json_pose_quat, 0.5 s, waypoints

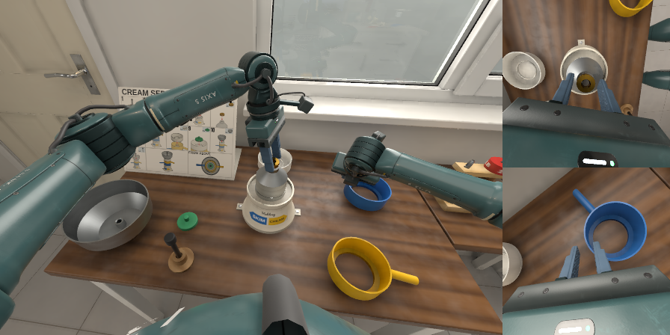R 584 -242 94, 53 -25 -81, -41 -91 1, 26. L 500 0 207, -7 -21 -97, -95 30 0, 44. Base. Camera 112 10 532, 73 9 -67, 12 -99 0
{"right": {"position": [0.584, -0.242, 0.094], "rotation": [0.070, 0.932, -0.198, 0.297], "gripper": 0.026}, "left": {"position": [0.500, 0.000, 0.207], "rotation": [0.090, 0.588, -0.801, 0.067], "gripper": 0.044}, "base": [0.000, 0.000, 0.000]}

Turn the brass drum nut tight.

{"right": {"position": [0.584, -0.241, 0.093]}, "left": {"position": [0.500, 0.001, 0.207], "rotation": [-0.001, 0.665, -0.747, -0.004]}}
